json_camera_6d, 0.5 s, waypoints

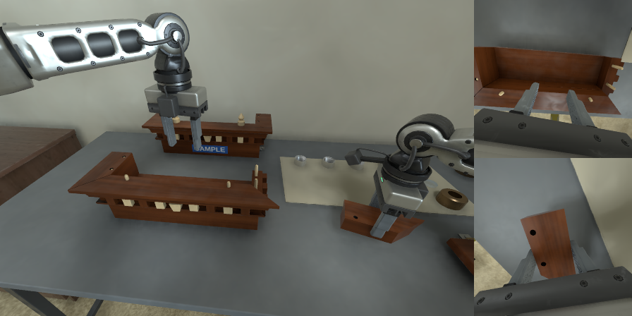R 307 136 448, 0 83 56, 39 -51 76, 59. L -120 -37 461, 0 83 56, 97 14 -21, 52. Base. Head 6 34. Camera 1240, 0 -83 -56
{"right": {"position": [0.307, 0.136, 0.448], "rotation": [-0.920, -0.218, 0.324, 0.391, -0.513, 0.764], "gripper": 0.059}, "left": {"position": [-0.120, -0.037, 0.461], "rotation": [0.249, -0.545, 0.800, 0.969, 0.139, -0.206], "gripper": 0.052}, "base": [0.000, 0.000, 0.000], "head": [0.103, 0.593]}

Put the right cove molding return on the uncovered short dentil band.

{"right": {"position": [0.200, 0.075, 0.450], "rotation": [-0.571, -0.462, 0.678, 0.821, -0.317, 0.476], "gripper": 0.049}, "left": {"position": [-0.120, -0.036, 0.461], "rotation": [0.249, -0.545, 0.801, 0.969, 0.139, -0.206], "gripper": 0.052}, "base": [0.000, 0.000, 0.000], "head": [0.101, 0.594]}
